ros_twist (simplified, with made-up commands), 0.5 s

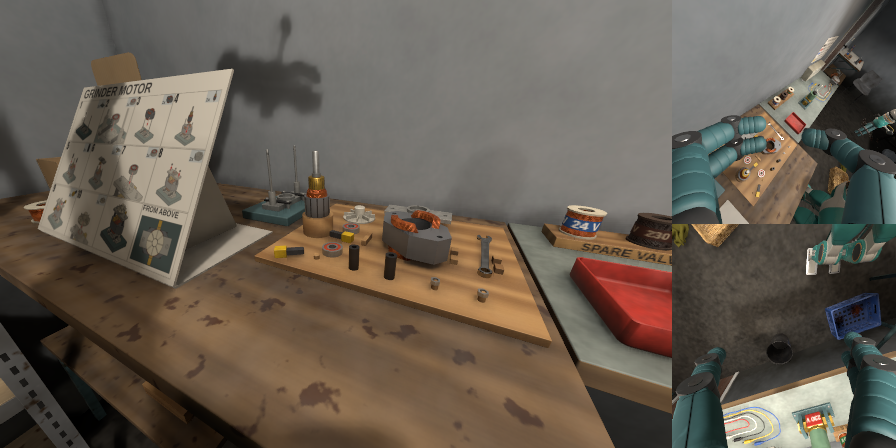R 304 -357 193, 0 0 -100, 0 100 0, 126, tips 0 -75 146, 12 74 147, -12 74 147. L 456 387 498, 56 -64 -52, -52 -77 38, 34, tips 0 26 130, 12 -25 131, -12 -25 131. Base. Head 44 23. Camera 174 65 194, 66 65 -38, 70 -71 0

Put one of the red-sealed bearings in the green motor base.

right_twist: {linear: {x: 0.000, y: 0.000, z: 0.000}, angular: {x: 0.00, y: 0.00, z: 0.00}}
right_gripper: {position: 0.126}
right_thumb: {thumb_x: 0.000, thumb_y: 0.000, thumb_z: 0.000}
right_index: {index_x: 0.000, index_y: 0.000, index_z: 0.000}
right_middle: {middle_x: 0.000, middle_y: 0.000, middle_z: 0.000}
left_twist: {linear: {x: 0.062, y: -0.144, z: -0.140}, angular: {x: 0.07, y: 0.47, z: -0.16}}
left_gripper: {position: 0.034}
left_thumb: {thumb_x: 0.000, thumb_y: 0.000, thumb_z: 0.000}
left_index: {index_x: 0.000, index_y: 0.000, index_z: 0.000}
left_middle: {middle_x: 0.000, middle_y: 0.000, middle_z: 0.000}
cmd_vel: {linear: {x: 0.000, y: 0.000}, angular: {z: 0.000}}
head: {pan: 0.00, tilt: 0.00}
